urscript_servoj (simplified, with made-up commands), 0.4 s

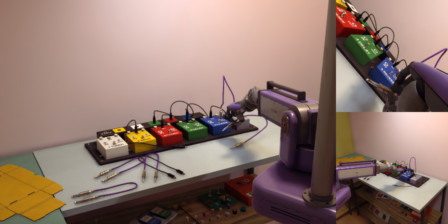R joints 42 81 15 23 -32 -42, 561 -386 86, 18 -23 -96, 93 -27 24, 0, tips 18 37 105, 19 56 103, 7 32 70, -8 29 64, -17 31 56. Torso joints 649. Base. Camera -401 1165 797, 61 -71 -34, -76 -65 -2
servoj([0.7252, 1.4162, 0.015, 0.4048, -0.5672, -0.7295])
rq_move(255)
set_thumb([0.018, 0.037, 0.105])
set_index([0.019, 0.056, 0.103])
set_middle([0.007, 0.032, 0.070])
set_ring([-0.008, 0.029, 0.064])
set_little([-0.017, 0.031, 0.056])
set_torso([0.649])
set_base([0.000, 0.000, 0.0000])

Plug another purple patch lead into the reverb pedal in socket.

servoj([0.7226, 1.4216, 0.015, 0.5450, -0.5258, -1.0643])
rq_move(254)
set_thumb([0.020, 0.046, 0.098])
set_index([0.020, 0.051, 0.101])
set_middle([0.007, 0.032, 0.069])
set_ring([-0.009, 0.029, 0.062])
set_little([-0.016, 0.031, 0.058])
